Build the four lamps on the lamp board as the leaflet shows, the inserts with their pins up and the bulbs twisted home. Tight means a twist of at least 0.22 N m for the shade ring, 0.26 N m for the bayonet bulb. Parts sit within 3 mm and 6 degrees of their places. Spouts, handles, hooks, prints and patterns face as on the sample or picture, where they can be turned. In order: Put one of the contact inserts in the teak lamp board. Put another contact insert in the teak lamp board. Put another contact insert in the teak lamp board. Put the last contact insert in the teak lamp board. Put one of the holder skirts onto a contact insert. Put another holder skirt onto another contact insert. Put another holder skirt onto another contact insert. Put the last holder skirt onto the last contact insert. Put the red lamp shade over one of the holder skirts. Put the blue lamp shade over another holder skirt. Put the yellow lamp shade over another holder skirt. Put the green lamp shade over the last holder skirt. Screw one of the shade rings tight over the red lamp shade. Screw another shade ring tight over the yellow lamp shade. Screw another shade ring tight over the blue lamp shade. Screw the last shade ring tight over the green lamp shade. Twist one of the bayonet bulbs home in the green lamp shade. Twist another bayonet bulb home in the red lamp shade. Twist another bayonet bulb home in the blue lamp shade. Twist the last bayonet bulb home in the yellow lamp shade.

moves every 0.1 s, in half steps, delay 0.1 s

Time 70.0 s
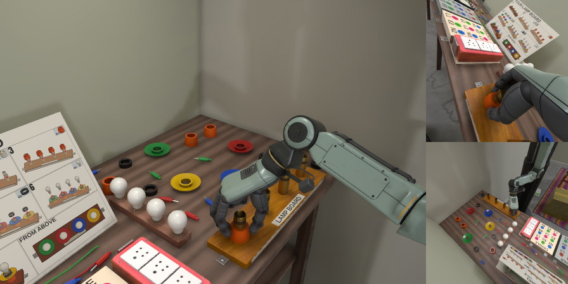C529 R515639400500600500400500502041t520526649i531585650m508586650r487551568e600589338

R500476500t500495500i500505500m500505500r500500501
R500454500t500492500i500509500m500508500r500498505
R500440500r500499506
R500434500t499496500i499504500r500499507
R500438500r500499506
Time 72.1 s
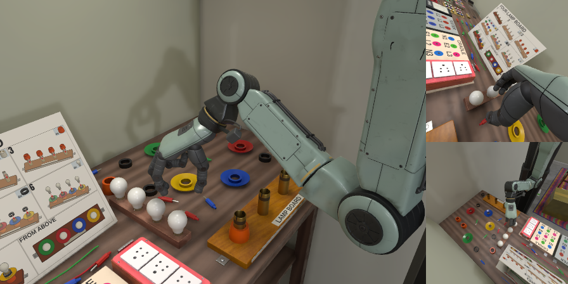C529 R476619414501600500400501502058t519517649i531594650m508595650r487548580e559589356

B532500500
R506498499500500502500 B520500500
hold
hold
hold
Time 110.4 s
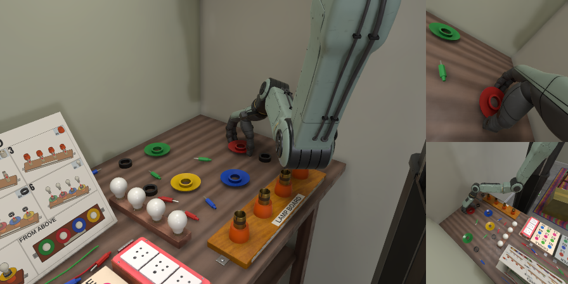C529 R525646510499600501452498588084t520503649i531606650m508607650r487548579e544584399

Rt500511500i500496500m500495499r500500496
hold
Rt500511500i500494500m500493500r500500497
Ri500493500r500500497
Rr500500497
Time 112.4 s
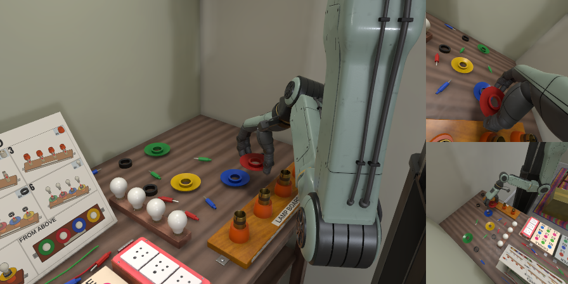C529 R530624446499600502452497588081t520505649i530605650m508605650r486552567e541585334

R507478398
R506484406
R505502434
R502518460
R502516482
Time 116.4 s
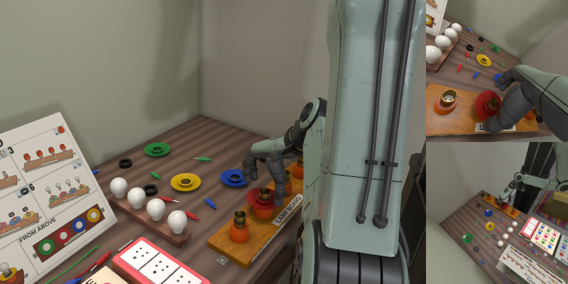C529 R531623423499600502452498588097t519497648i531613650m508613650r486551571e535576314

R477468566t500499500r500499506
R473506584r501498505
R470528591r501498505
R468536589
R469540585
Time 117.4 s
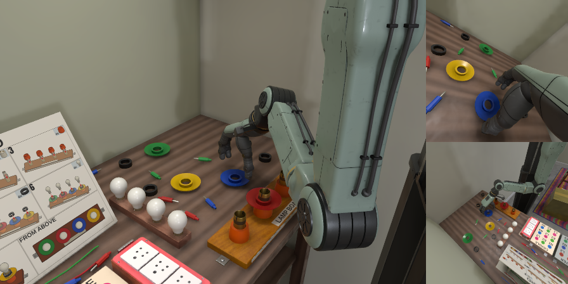C529 R517638463499600501452499588101t519496648i531616650m508616650r487549579e546589353

R502526498
R502510496
hold
R500502500
hold
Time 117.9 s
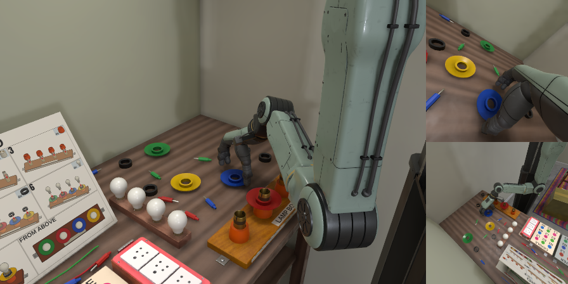C529 R517641463499600501452498588101t519496648i531616650m508616650r487549579e546589352

hold
hold
R500502500
R500508500
R500510500
R500510500
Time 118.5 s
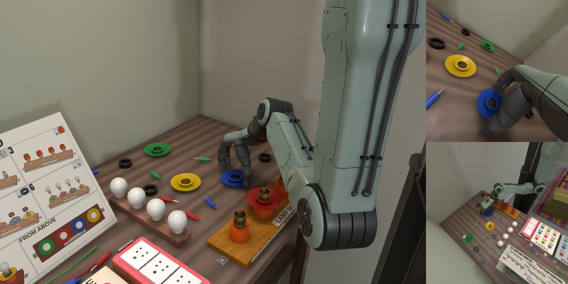C529 R517643463499600501452498588101t519496648i531616650m508616650r487549579e546589352

R500510500
R500512500
R500512500
R500510500
R500510500
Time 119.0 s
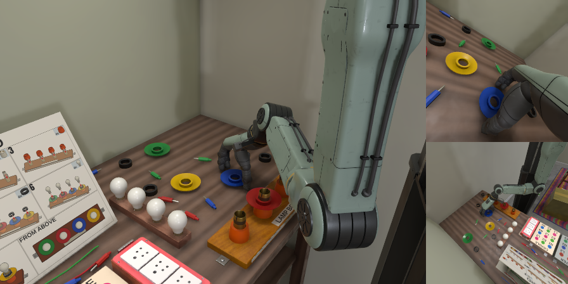C529 R517646463499600501452498588101t519496648i531616650m508616650r487549579e546589352

R500510500
R500508500
R500500500
hold
hold
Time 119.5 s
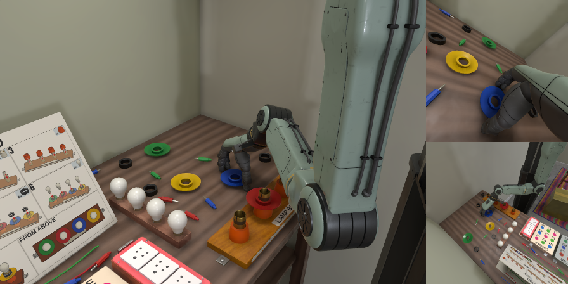C529 R517646463499600501452498588101t519496648i531616650m508616650r487549579e546589352

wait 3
Rt500502500i500499500
R500498502t500506500i500495500m500496500
Rt500507500i500494500m500495500
Rt500506500i500494500m500495500
Rt500506500i500494500m500495500
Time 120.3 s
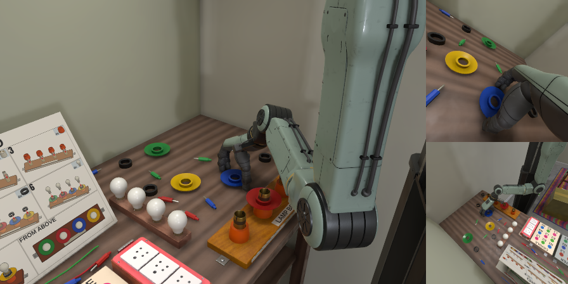C529 R517646463499600501452498588090t520502648i530611650m508612650r487549579e546589353

Rt500506500i500494500m500495500
Rt500506500i500494500m500495500
Rt500501500i500499500m500495500
Rt500504501i500498501m500499500
Rt500509501i500496501m500499500r500500498
Rt500513500i500494500m500497499r500500496
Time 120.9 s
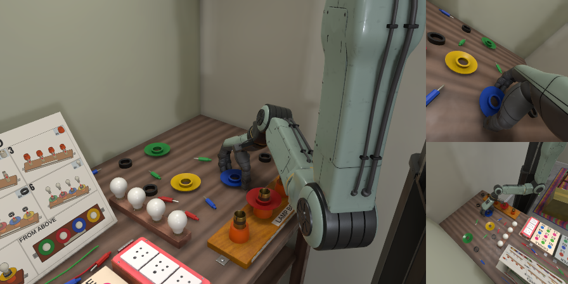C529 R517646463499600501452498588082t519506649i531606650m508607650r487549579e546589353

hold
R500496500t501511500m500495500r500500497
R502472500500498500500r500500497
R504442498r500500497
R513422491500496500500r500500497
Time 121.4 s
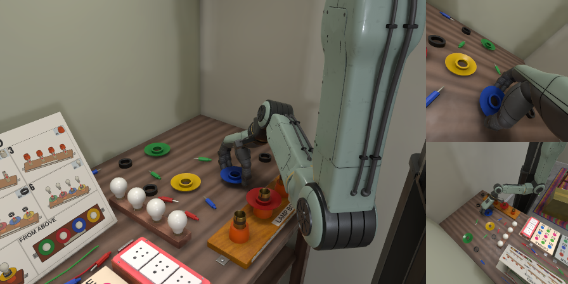C529 R518640463499600502451498587080t519507649i531606650m508607650r487549573e545589353

R526416481i499494500r500501497
R548428469500496500500
R567446457498494500500r500501497
R576462450498494500500
R580474448498496498500
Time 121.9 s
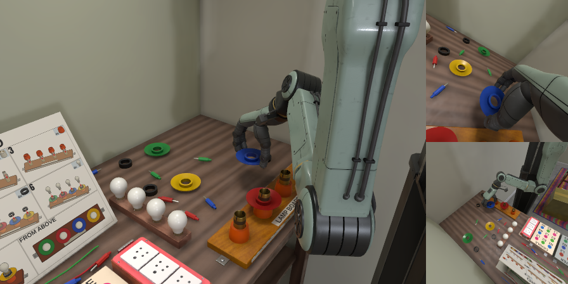C529 R532622453498600502447497585080t519507649i531606650m508607650r487550569e542588347

R578482450498496498500r499502499
R571490453
R554506468498498498500
R532520481498496498500
R515518490
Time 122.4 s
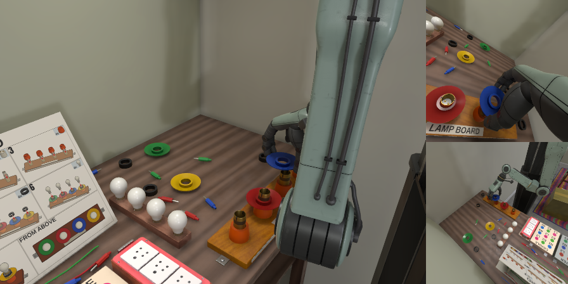C529 R548621443499600502444498583080t519507649i531606650m508607650r486552568e534587345

R504508496498500500500
hold
R502500500
hold
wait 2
R500502500
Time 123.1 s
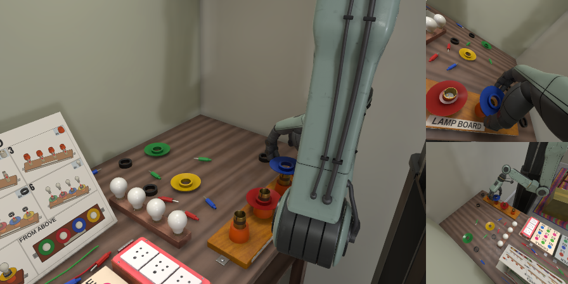C529 R549622443499600501444498583080t519507649i531606650m508607650r486552568e534587345

R500506498
R500510498
R500512500
R500510500
R500510500
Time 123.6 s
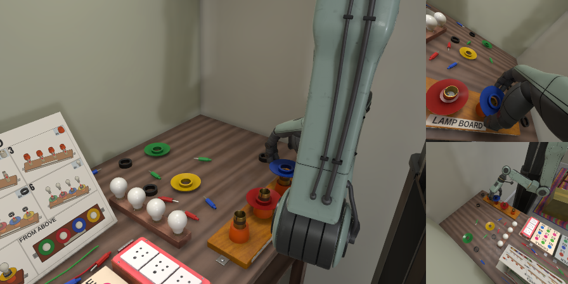C529 R549625442499600501444498583080t519507649i531606650m508607650r486552568e534587344

R500510500
R500510500
R500510500
R500510500
R500510500
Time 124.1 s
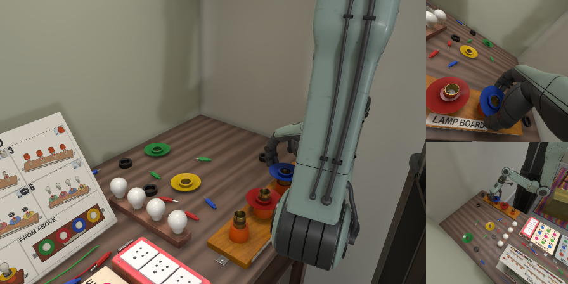C529 R549628442499600501444498583080t519507649i531606650m508607650r486552568e534587344

R500510500
R500512500
R500512500
R500510500
R500510500
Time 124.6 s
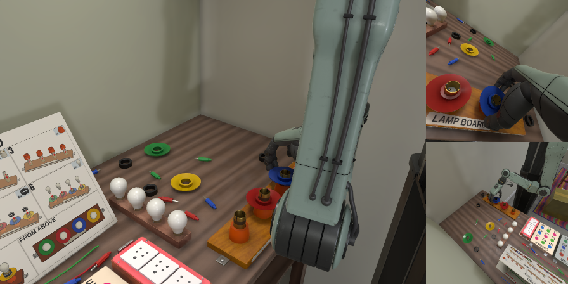C529 R549631443499600501444498583080t519507649i531606650m508607650r486552568e533587343

R500510500
R500510500
R500508500
hold
hold
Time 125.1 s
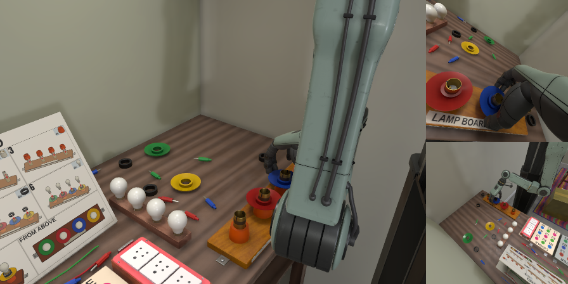C529 R549633443499600501444498583080t519507649i531606650m508607650r486552568e533587343

Rt501509500i499495500m500497499
R500498500t500503500i500498500m500499500
Rt500499500i500501500m500500501
Rm500501500
Rt500499500i500501500
R498496500i500501500m500501500
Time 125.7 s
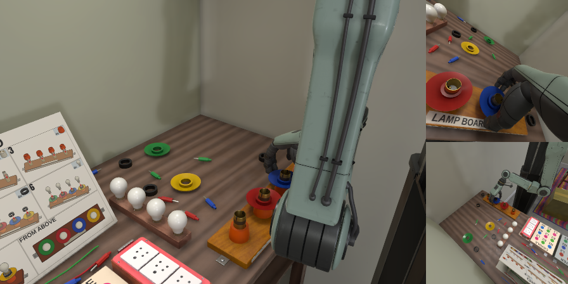C529 R549633443499600501444498583084t519505649i531607650m508608650r486552568e533587343

R488476501t500498500i500503500m500503500
R473458505t500494500i500506500m500506500r500499503
R449466510t500491500i500508500m500508500r501497507
R428486516m500505500r501497508
R420498517t500497500r500498507
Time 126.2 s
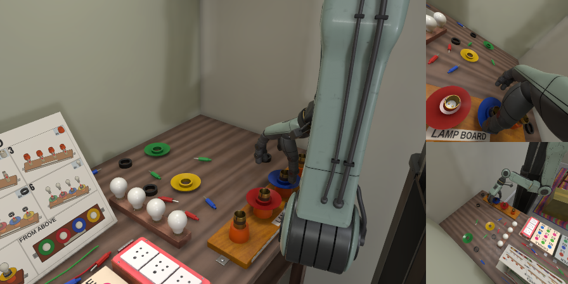C529 R538626445499600501444499583101t519496649i531616650m508616650r487549574e538587341

R420504517r500500505
R417506519r500500503
R417508519
R415508519r500500501
R411508521
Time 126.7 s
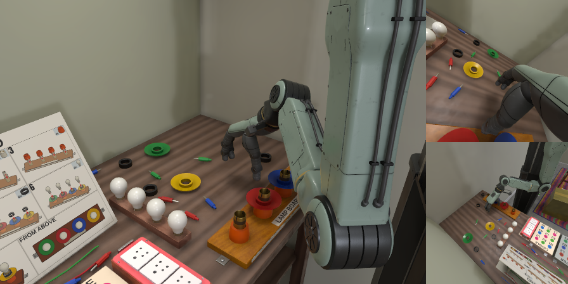C529 R515628450500600501444499583101t519496649i531616650m508616650r487548579e547587343

R405510522
R403512522
R401512521
R405522520
R415534519
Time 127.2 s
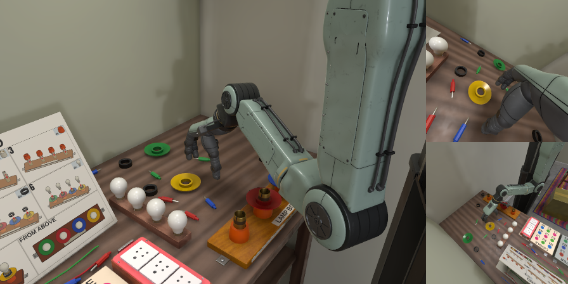C529 R489632455500600501444499583101t519496649i531616650m508616650r487549580e549589357

R444544514
R475546507
R494534501
R500516500
hold
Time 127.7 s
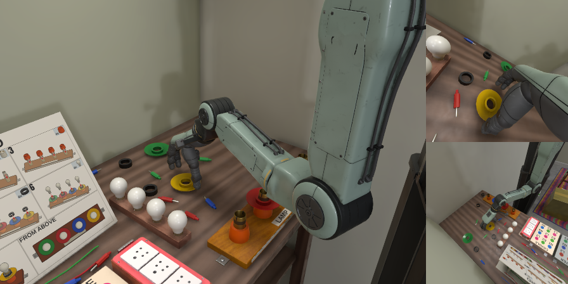C529 R481641457499600501444499583101t519496649i531616650m508616650r487549580e547590361

hold
hold
R500502500
R500506500
R500510500
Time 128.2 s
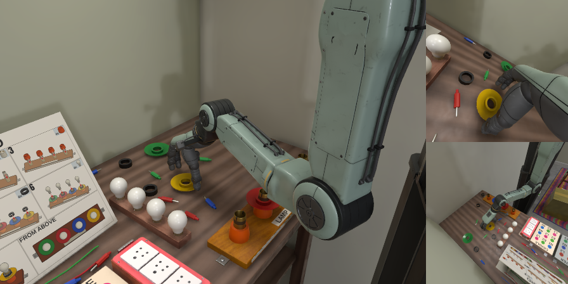C529 R481642457499600501444498583101t519496649i531616650m508616650r487549580e547590361

R500510500
R500510500
R500510500
R500512500
R500510500
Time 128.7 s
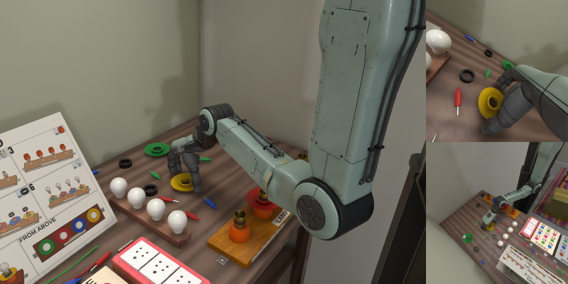C529 R481645457499600501444499583101t519496649i531616650m508616650r487549580e547590361

R500510500
R500512500
R500510500
hold
R500500500t500501500
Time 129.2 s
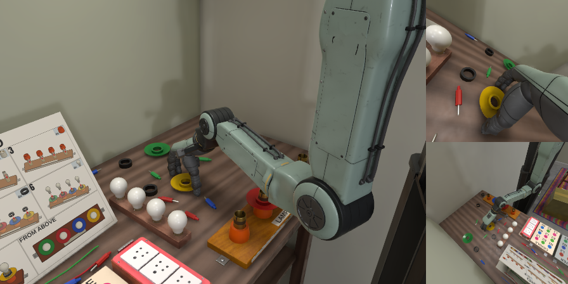C529 R481646457499600502444498583101t519495649i531616650m508616650r487549580e547590361

hold
hold
hold
hold
hold
R500500498t500504500i500496500m500497500
